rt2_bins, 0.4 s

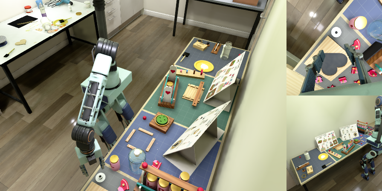R 275 -487 188, 0 -1 -100, 54 84 -1, 66. Base. Camera 702 -795 1141, -34 63 -70, 88 48 1

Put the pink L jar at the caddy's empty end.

0 122 129 112 128 128 160 133 128 128 128
